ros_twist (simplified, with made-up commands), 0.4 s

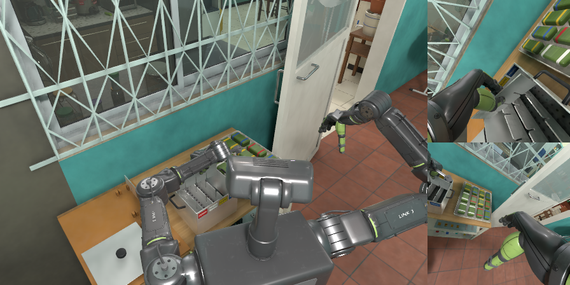R 345 -402 450, 0 0 -100, 100 0 0, 96, tips 15 -12 123, 21 106 124, 4 106 125, -13 107 122, -28 104 102. L 593 5 187, 4 23 -97, -97 -23 -9, 0, tips 15 -39 124, 23 -52 126, 6 -52 126, -10 -43 56, -22 -42 50. Base. Camera -328 207 1089, 75 -21 -62, -28 -96 -1

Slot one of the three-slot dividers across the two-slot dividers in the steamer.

right_twist: {linear: {x: 0.000, y: 0.000, z: 0.000}, angular: {x: 0.00, y: 0.00, z: 0.00}}
right_gripper: {position: 0.096}
right_thumb: {thumb_x: 0.000, thumb_y: 0.000, thumb_z: 0.000}
right_index: {index_x: 0.000, index_y: 0.000, index_z: 0.000}
right_middle: {middle_x: 0.000, middle_y: 0.000, middle_z: 0.000}
right_ring: {ring_x: 0.000, ring_y: 0.000, ring_z: 0.000}
right_little: {little_x: 0.000, little_y: 0.000, little_z: 0.000}
left_twist: {linear: {x: 0.007, y: 0.003, z: -0.088}, angular: {x: -0.01, y: -0.01, z: 0.28}}
left_gripper: {position: 0.000}
left_thumb: {thumb_x: 0.000, thumb_y: 0.000, thumb_z: 0.000}
left_index: {index_x: 0.000, index_y: 0.000, index_z: 0.000}
left_middle: {middle_x: 0.000, middle_y: 0.000, middle_z: 0.000}
left_ring: {ring_x: 0.000, ring_y: 0.000, ring_z: 0.000}
left_little: {little_x: 0.000, little_y: 0.000, little_z: 0.000}
cmd_vel: {linear: {x: 0.000, y: 0.000}, angular: {z: 0.000}}
